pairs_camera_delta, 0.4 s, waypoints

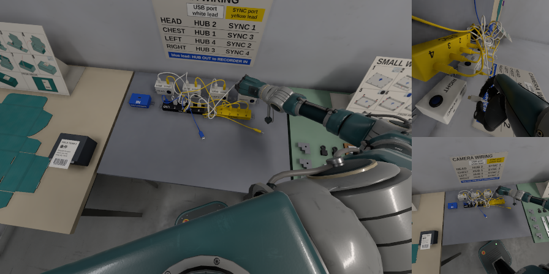R 179 -242 810, 6 -59 80, -100 -6 3, 2, tips 17 35 106, 19 58 108, 6 45 63, -10 43 56, -22 42 51. Base. Head -18 65. Camera 741, 0 -41 -91

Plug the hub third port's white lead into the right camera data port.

position x=+0 y=+1 z=+1 rotation rx=-0.1 ry=-0.8 rz=+0.9 grip=-2 thumb thumb_x=+2 thumb_y=+16 thumb_z=-9 index index_x=+2 index_y=-16 index_z=-10 middle middle_x=+0 middle_y=+0 middle_z=+0 ring ring_x=+0 ring_y=+0 ring_z=+0 little little_x=+0 little_y=+0 little_z=+0 | base forward=+0 left=+0 turn_left=+0.0
